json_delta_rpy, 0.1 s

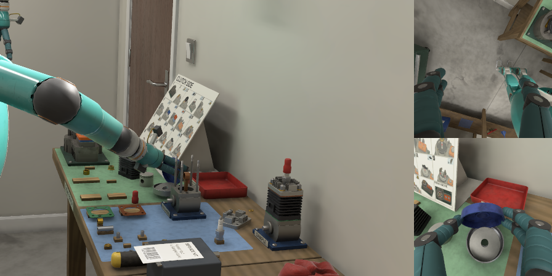R 474 -390 68, 85 14 -50, 17 -99 1, 68, tips 0 -44 146, 12 41 146, -12 41 147. L 308 407 303, 0 0 -100, 0 -100 0, 126, tips 0 75 145, 12 -74 147, -12 -74 147. Base. Camera -516 -1712 544, 63 75 -22, 77 -63 6

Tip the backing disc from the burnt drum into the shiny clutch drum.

{"right": {"grip": 0.43}}
